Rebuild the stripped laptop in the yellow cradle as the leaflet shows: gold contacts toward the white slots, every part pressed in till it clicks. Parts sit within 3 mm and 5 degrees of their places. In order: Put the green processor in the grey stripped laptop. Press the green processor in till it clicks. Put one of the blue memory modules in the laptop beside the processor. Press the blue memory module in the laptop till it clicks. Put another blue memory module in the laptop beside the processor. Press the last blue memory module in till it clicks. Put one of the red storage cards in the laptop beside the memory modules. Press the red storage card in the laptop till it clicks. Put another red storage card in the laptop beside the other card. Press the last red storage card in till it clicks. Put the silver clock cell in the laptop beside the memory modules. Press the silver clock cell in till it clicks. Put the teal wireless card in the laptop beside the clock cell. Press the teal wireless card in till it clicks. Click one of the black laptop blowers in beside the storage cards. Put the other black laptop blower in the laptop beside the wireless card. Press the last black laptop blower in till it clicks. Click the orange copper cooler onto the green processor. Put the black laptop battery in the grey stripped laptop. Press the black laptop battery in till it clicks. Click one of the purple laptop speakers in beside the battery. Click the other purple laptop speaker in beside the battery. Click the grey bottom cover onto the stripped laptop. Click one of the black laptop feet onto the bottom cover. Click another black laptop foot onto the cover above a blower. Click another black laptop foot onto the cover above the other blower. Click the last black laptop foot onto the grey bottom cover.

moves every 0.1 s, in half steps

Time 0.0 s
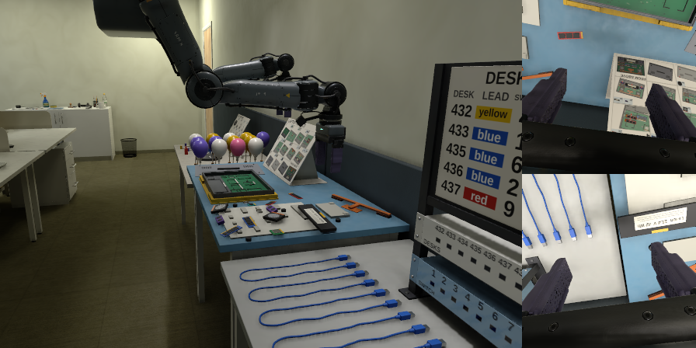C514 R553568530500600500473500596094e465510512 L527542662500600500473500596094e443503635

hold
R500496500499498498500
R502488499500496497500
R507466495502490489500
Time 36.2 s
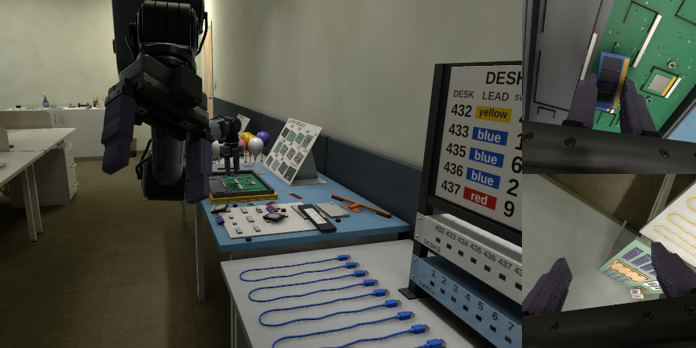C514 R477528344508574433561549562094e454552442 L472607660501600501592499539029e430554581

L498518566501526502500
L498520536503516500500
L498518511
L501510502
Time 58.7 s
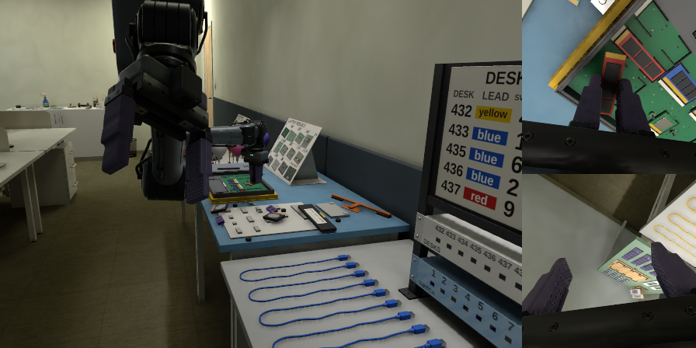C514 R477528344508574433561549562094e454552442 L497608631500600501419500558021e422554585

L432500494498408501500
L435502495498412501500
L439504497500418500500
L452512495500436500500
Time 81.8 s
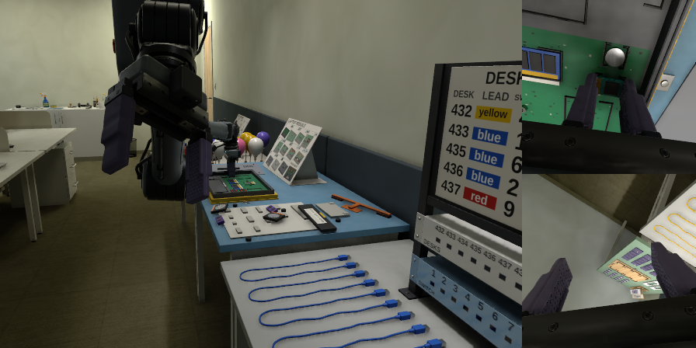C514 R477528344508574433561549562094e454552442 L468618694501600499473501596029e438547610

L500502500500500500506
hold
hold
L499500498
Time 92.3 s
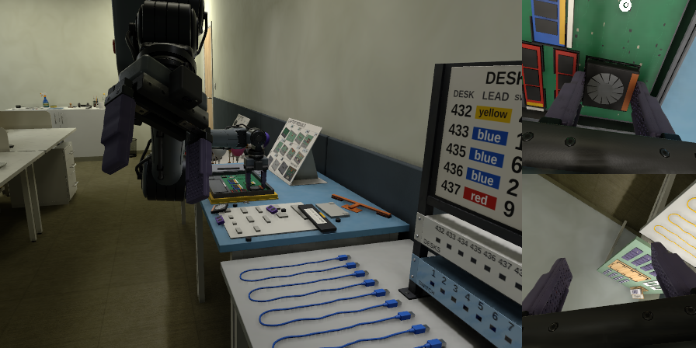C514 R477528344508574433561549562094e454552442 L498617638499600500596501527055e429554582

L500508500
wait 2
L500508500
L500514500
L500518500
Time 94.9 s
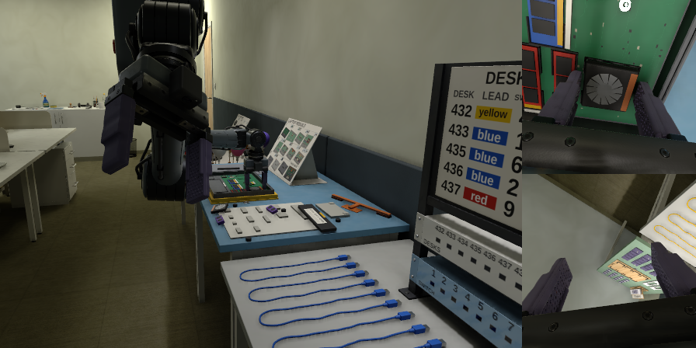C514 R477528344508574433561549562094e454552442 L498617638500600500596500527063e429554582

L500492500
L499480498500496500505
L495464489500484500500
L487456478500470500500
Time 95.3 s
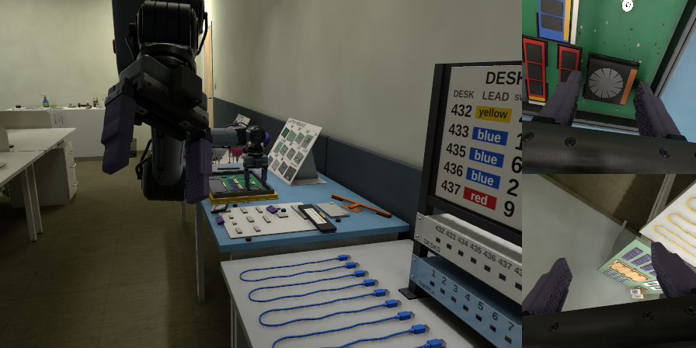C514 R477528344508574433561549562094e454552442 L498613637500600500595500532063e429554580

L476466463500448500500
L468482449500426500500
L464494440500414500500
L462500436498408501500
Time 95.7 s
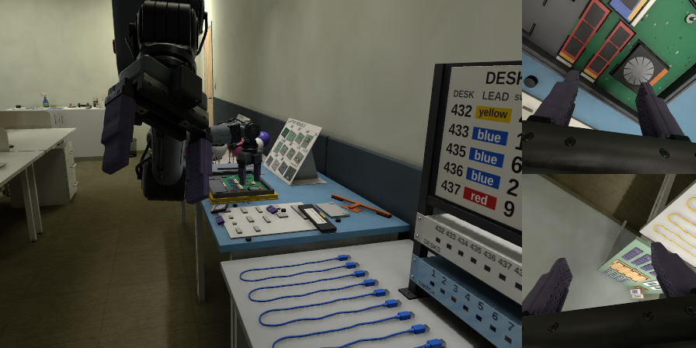C514 R477528344508574433561549562094e454552442 L491608626501600500566499575068e419554571

L461502435498406501500e427488481
L461500435500406500500
L459500436500406500500
L461502435498404501500
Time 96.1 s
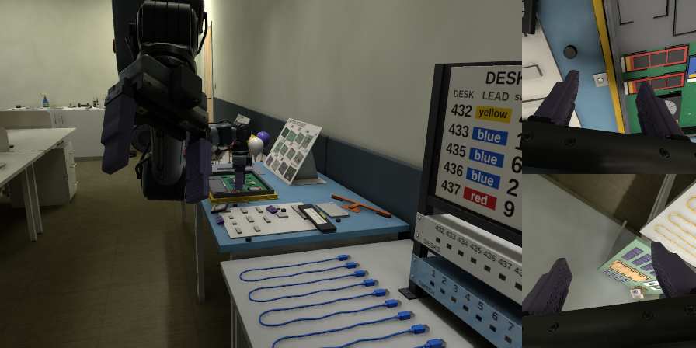C514 R477528344508574433561549562094e454552442 L482608612500600501500499600068e403551569

L462502436498404501500
L461500435500406500500
L461500435500406497500
L461500435500406493500
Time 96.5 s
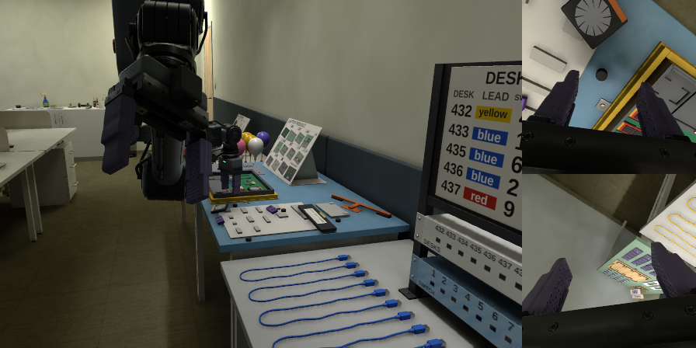C514 R477528344508574433561549562094e454552442 L474608598501600501433500574068e388545572

L463500438501410487500
L465502441503416483500
L472510454504434485500
L481516470502454486500e480474428
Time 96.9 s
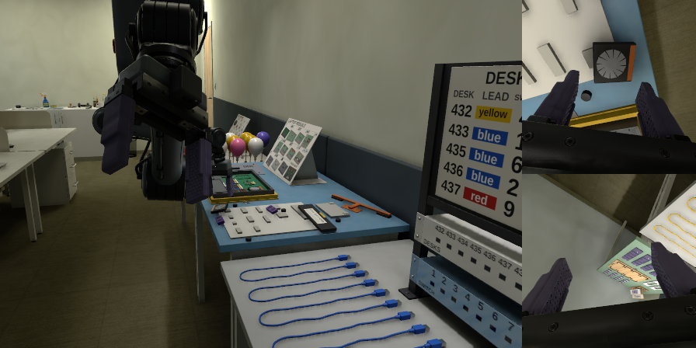C514 R476528344508574433561549562094e454552442 L466609585510599506403508522068e377539572

L491518484501476492500e494480416
L496514491
L500508500500500500500
hold
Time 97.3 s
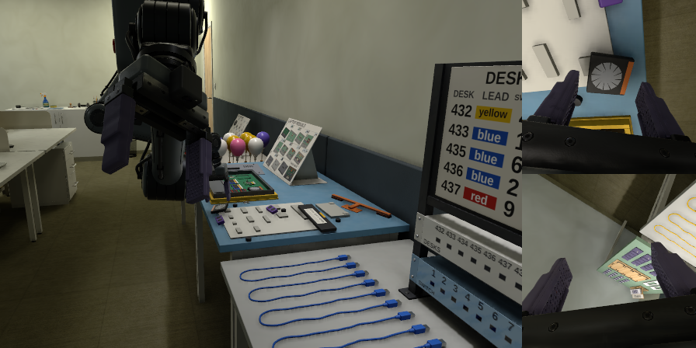C514 R477528344508574433561549562094e454552442 L465612583513599508401512511068e376536560

hold
hold
L501504502
L501512502
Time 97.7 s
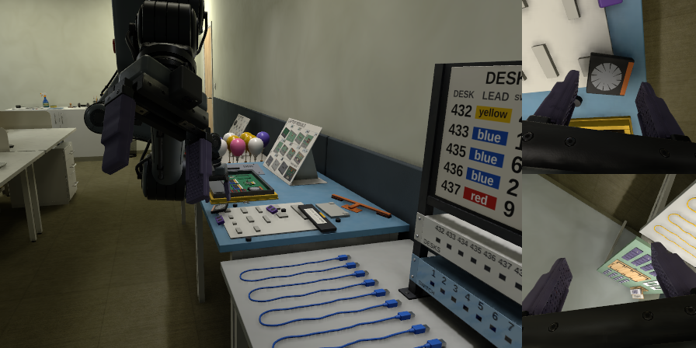C514 R477528344508574433561549562094e454552442 L465612583513599507401512512068e376536559

L502522503499500498500
L504528502
L503530500e510502483
L505526504502500499500e506504501
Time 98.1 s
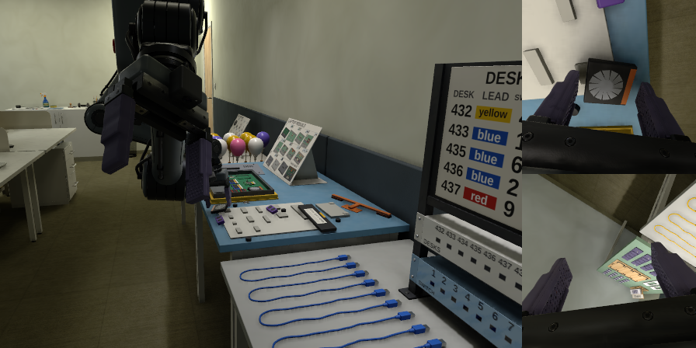C514 R477528344508574433561549562094e454552442 L466618583513599507401513511068e379536553

L502516503e500504507
L502508499e497502510
Le496500508
hold
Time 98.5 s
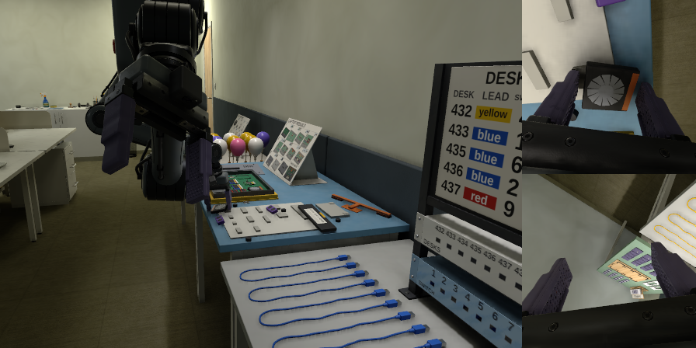C514 R477528344508574433561549562094e454552442 L466620584514599507401513511068e378536555

hold
L500500500500500500480
hold
hold
hold
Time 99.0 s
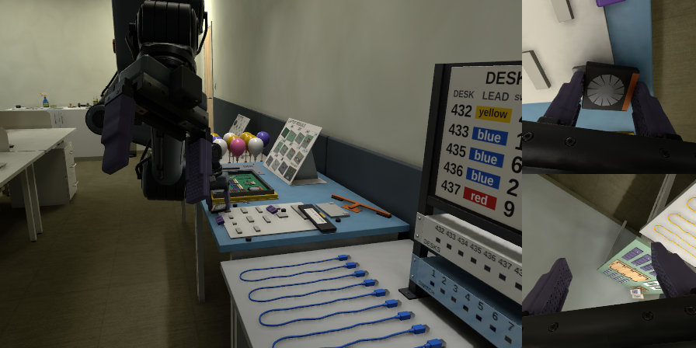C514 R477528344508574433561549562094e454552442 L466620584514599507402513511056e378536555

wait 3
L500500500500500500490
hold
hold
L501490509500506503500
L504478519501514504500
L509458547499532508500
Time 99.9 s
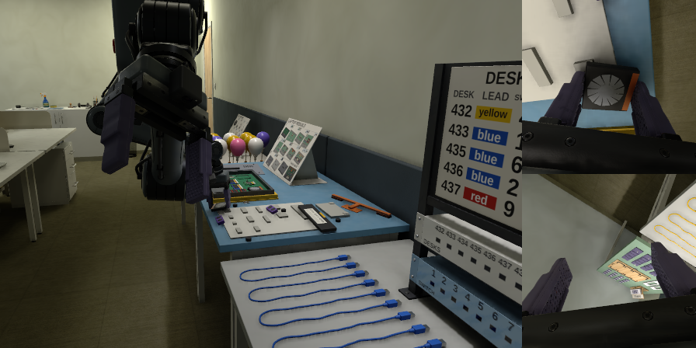C514 R477528344508574433561549562094e454552442 L466618586513599507402511516055e378537558

L512442575496552515500
L516446602497572520500
L518460615497582517500
L519480619498586511500
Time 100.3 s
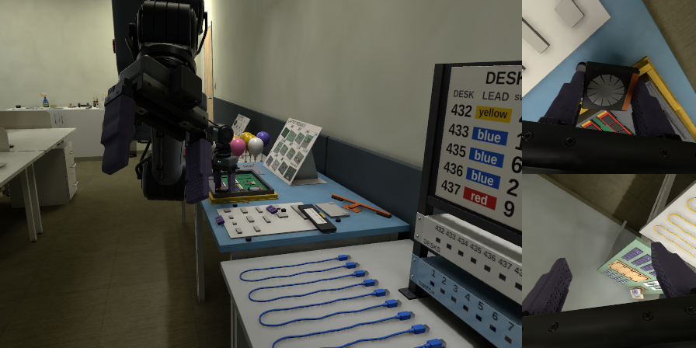C514 R477528344508574433561549562094e454552442 L470607606502600501422501562055e392545558

L517494620499588506500
L517500623501588502500
L518500622503586500500
L518500622503588500500
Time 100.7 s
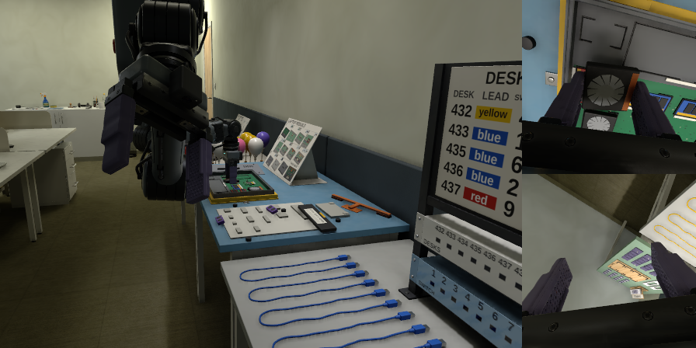C514 R477528344508574433561549562094e454552442 L474607632500600499477501597055e416552563

L518500625503588500500
L519498624500588500500
L518498622502588499500
L518498622503588498500
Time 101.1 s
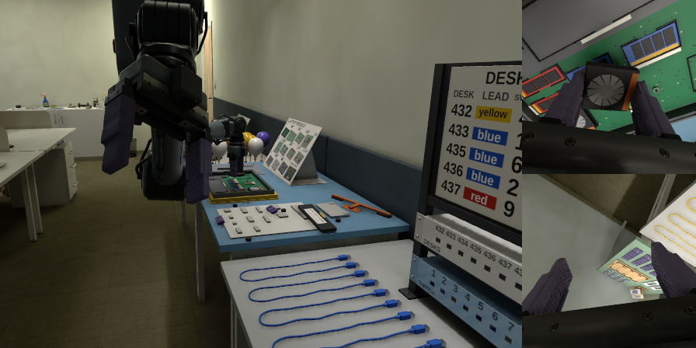C514 R477528344508574433561549562094e454552442 L478607660500600499544500590055e433554583

L517500620505586497500
L516500616505584494500
L518500608504578492500
L513510584504562495500
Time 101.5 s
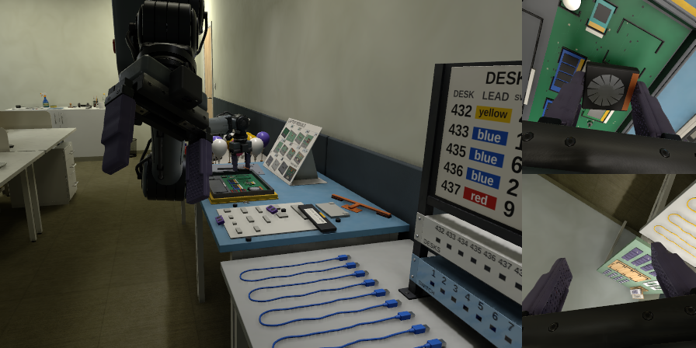C514 R477528344508574433561549562094e454552442 L482607685504600501589496546055e439548608

L509520557504542495500
L504524527503522498500
L500518507
L500510500
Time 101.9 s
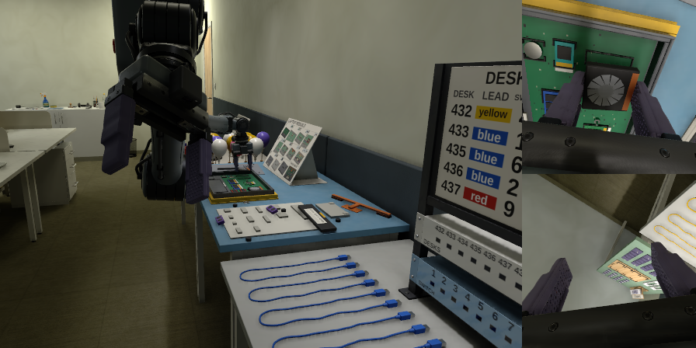C514 R477528344508574433561549562094e454552442 L483611693506600502596494527055e437543618

hold
hold
L499504498
L499506498
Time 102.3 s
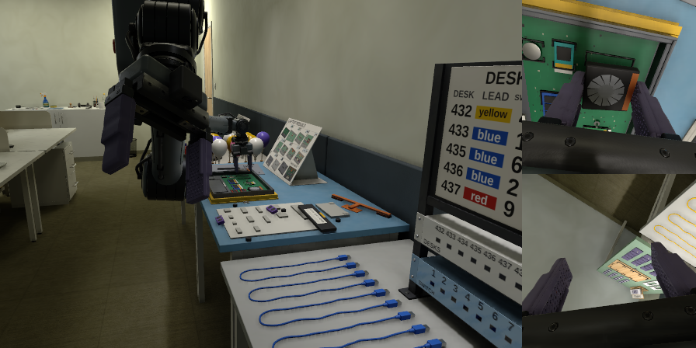C514 R477528344508574433561549562094e454552442 L483612693506600502596494527055e437543618

L500512500
L500516500
L497516500
L498516501
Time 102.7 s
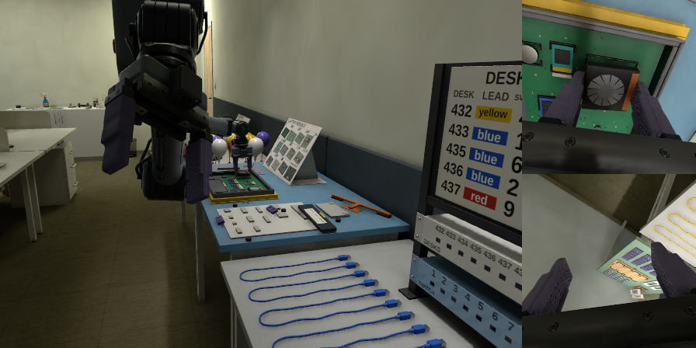C514 R477528344508574433561549562094e454552442 L483615693506600502596494527055e436543619

L500514500500502500500
L503512500
hold
L500504500500500500510
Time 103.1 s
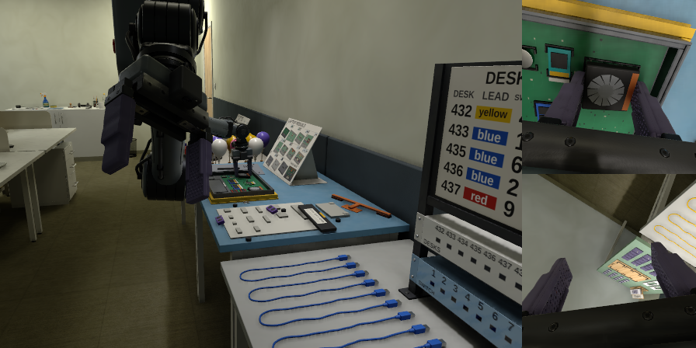C514 R477528344508574433561549562094e454552442 L483617693506600502596494526055e436543620

L500500500500500500505
L500500500
hold
L500498500
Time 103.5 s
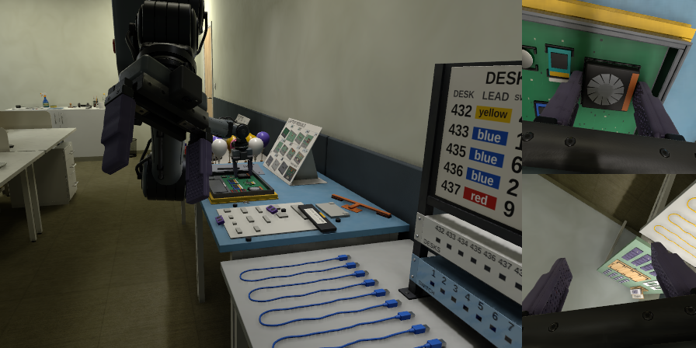C514 R477528344508574433561549562094e454552442 L483617693506600501596494526060e436543620

L500488500
L500476500
L500482500
hold
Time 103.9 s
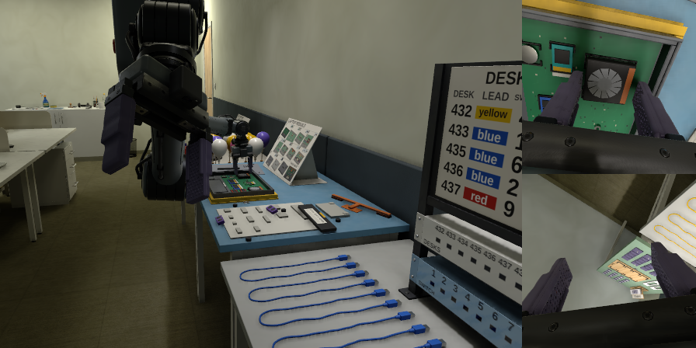C514 R477528344508574433561549562094e454552442 L483614693506600501596494526060e436543619

hold
L500500500500500500460
hold
hold
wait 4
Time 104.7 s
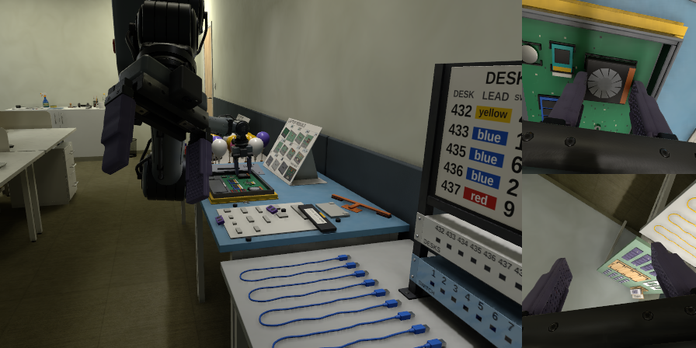C514 R477528344508574433561549562094e454552442 L483614693506600502596494526043e436543619

hold
hold
hold
hold
L500506500497500507500
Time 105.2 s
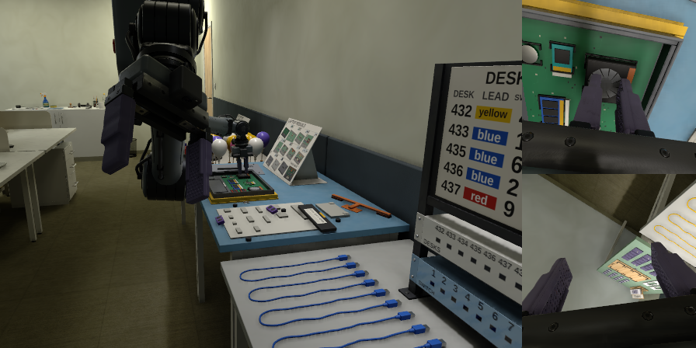C514 R477528344508574433561549562094e454552442 L483614693506600502596494526020e436543619

L499512498497500512500
L500514500499500508500
L500516500
L500518500
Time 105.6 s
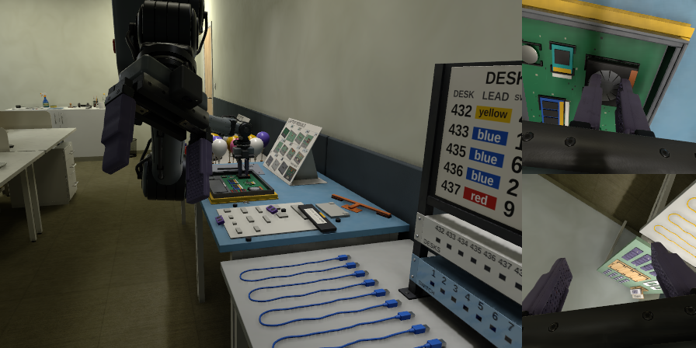C514 R477528344508574433561549562094e454552442 L483616693500600500596500526020e437541622

L499520498
hold
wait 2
L500504500
L500486500500500500516e505506489
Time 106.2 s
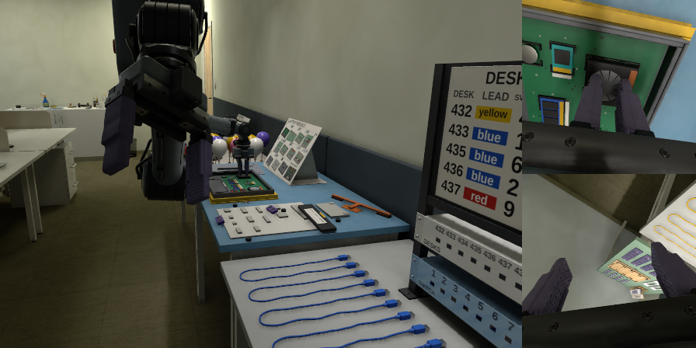C514 R477529344508574433561549562094e454552442 L483616693500600500596500526020e437541622

L500466500
L501454502
L501464502
L500478500
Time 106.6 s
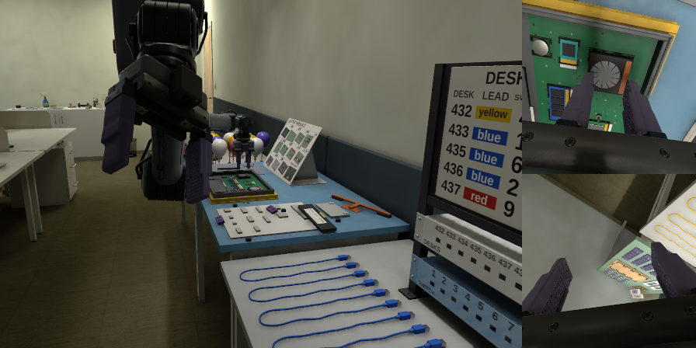C514 R477528344508574433561549562094e454552442 L483608693500600500596500526036e439543619

hold
L499498498
hold
hold
hold
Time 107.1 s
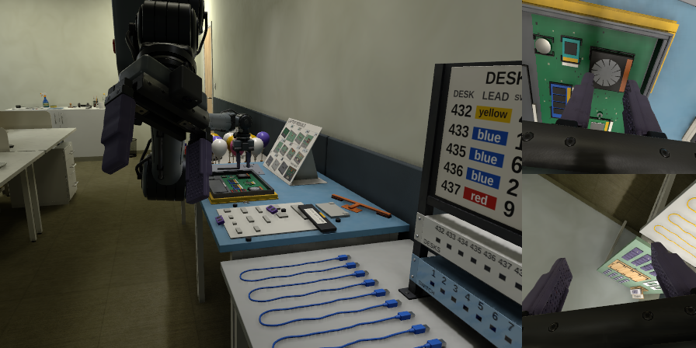C514 R477528344508574433561549562094e454552442 L483607693500600500596500526036e440543619

B506495500
B515485500
B526474500
B534466500
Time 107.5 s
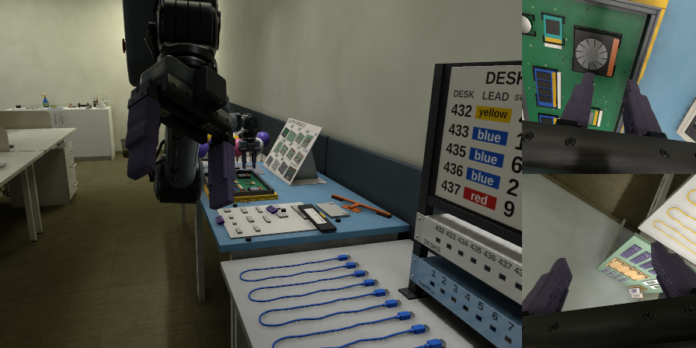C514 R486528338508574433561549562094e462552438 L493607687500600500596500526036e447543614

B539462500
B540460501
B537462501
B532468500
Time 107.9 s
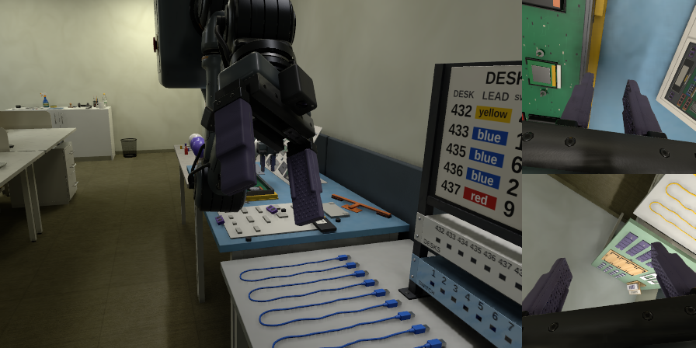C514 R508528326508574433561549562094e483552426 L514607675500600500596500526036e468543603

B524476500
B514486500
hold
hold
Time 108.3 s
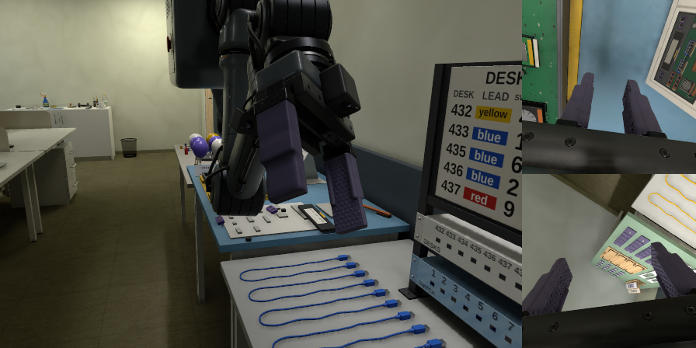C514 R514528323508574433561549562094e491552421 L520607672500600500596500526036e477543598

hold
hold
hold
hold
hold
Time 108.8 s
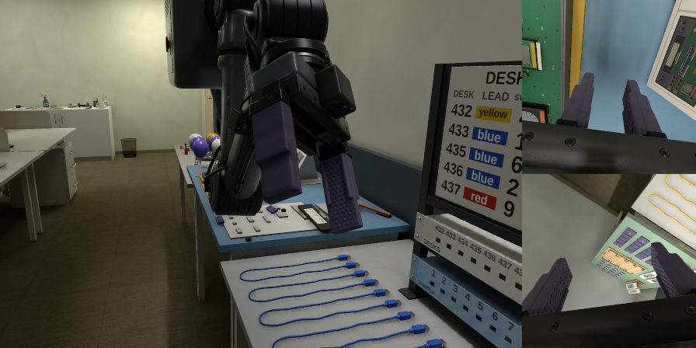C514 R514528323508574433561549562094e491552421 L520607672500600500596500526036e477543598

L505500497500496500500
L512500486500490500500
L531500468500478500500
L550502450500464500500
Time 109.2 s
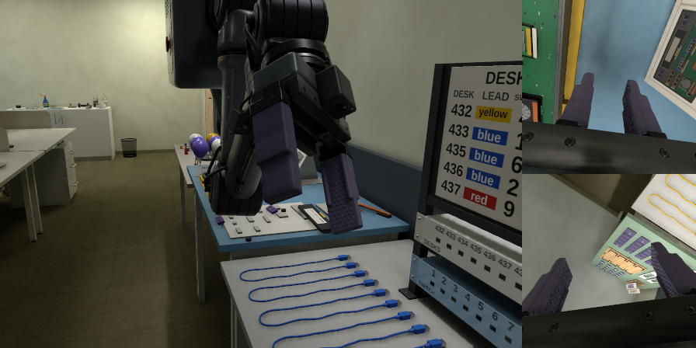C514 R514528323508574433561549562094e491552421 L523607669500600500594500535036e478544595

L568502434500452500500
L578502423500444500500
L584500418500438500500
L583502416500438500500
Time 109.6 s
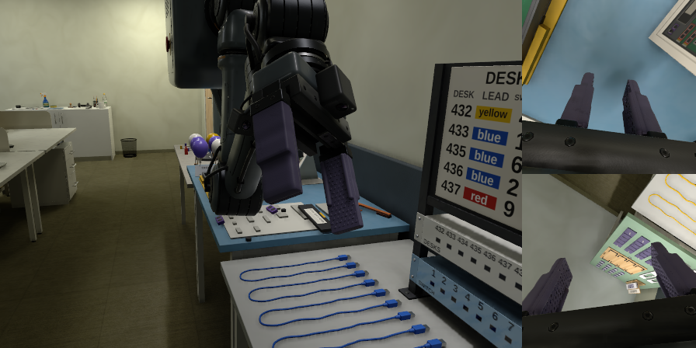C514 R514528323508574433561549562094e491552421 L539607652500600500571500570036e482547584

L584500418500440500500
L584500418500440500500
L584500418500438500500
L583502416500438500500
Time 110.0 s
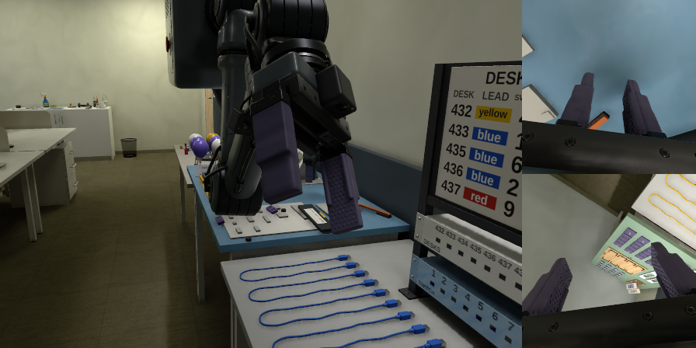C514 R514528323508574433561549562094e491552421 L558607634500600500532500595036e487548578

L584502418500438500500
L586500417500438500500
L586500417500440497500
L581500418502440496500
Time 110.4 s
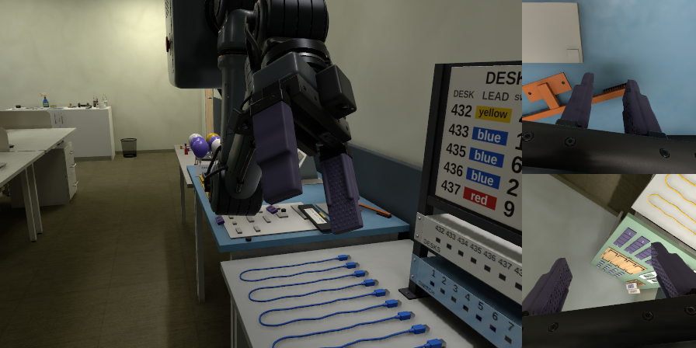C514 R514528323508574433561549562094e491552421 L577607615500600500485500599036e496545574

L578502420503442493500
L574504428505446489500
L557514445504460492500
L536522464504474495500
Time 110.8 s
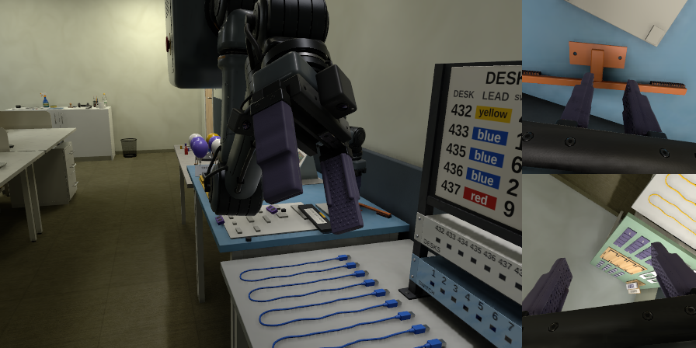C514 R514528323508574433561549562094e491552421 L592609600505600504448499585036e505542568

L517520483502486496500
L507514493
L500508500
hold
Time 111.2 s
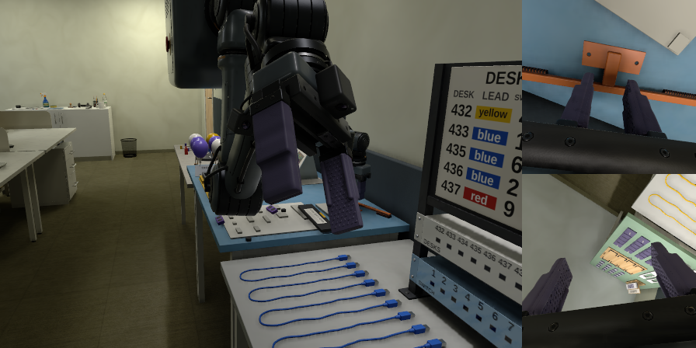C514 R514528323508574433561549562094e491552421 L594612597506600505443499582036e508540566

hold
hold
L500506500
L498512501499500498500
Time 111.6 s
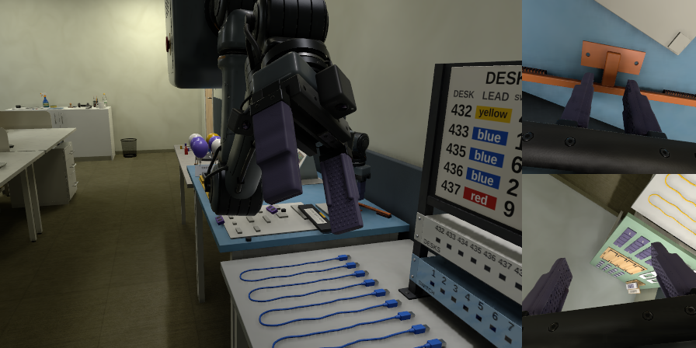C514 R514528323508574433561549562094e491552421 L594613597507600505443499582036e508540566

L498522501
L498532501500500497500
L503532500
L503528500
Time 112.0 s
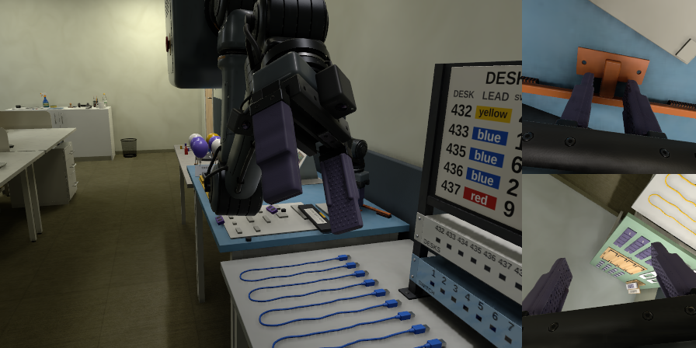C514 R514528323508574433561549562094e491552421 L594619598508600505443500582036e508540566

L504516502
L501508502
hold
hold
L500500500500500500474
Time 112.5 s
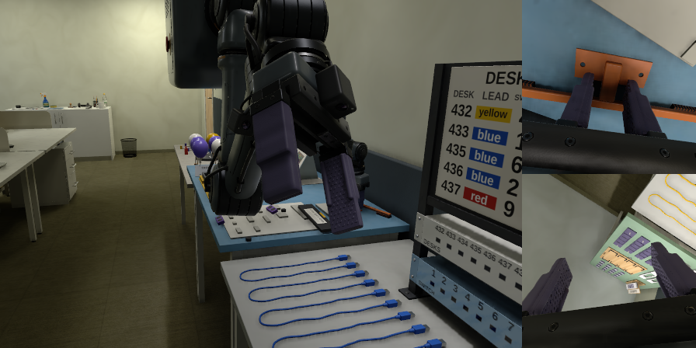C514 R514528323508574433561549562094e491552421 L594621598508600505443500582036e510539566

hold
hold
hold
hold
hold
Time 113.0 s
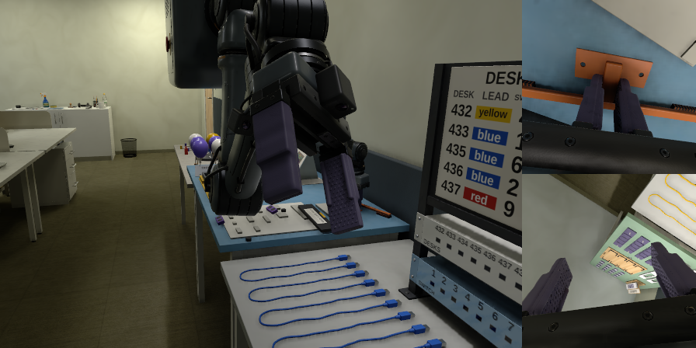C514 R514528323508574433561549562094e491552421 L594621598508600505443500582017e510539566

hold
hold
L495492503
L484482509500502503500
L464458526496504505500
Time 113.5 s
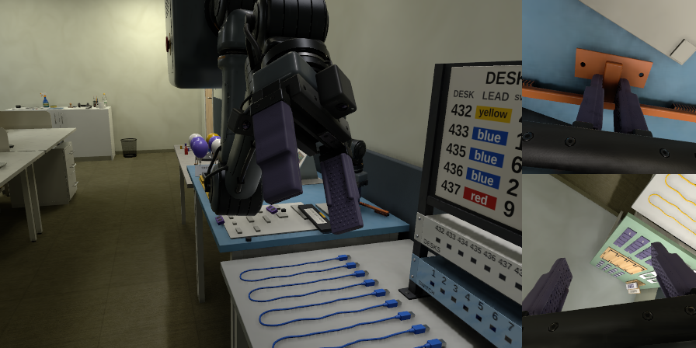C514 R514528323508574433561549562094e491552421 L592619599507600505444500583017e508540566

L441438542496506508500
L419438558494508509500
L406450564494508509500
L401470568496508508500
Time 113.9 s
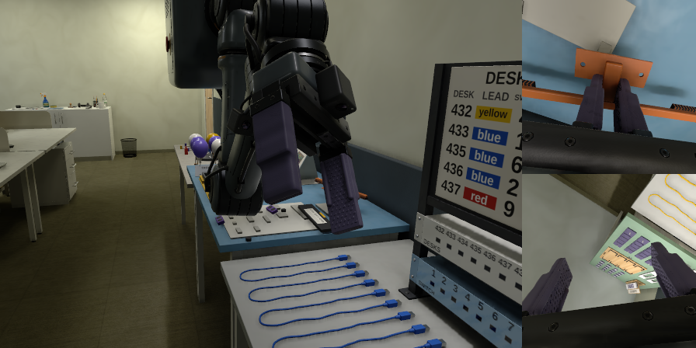C514 R514528323508574433561549562094e491552421 L574606612501600501448500586017e495546571

L401488568498510504500
L401498568498510501500
L401500568500510500500
L401500568501510502500
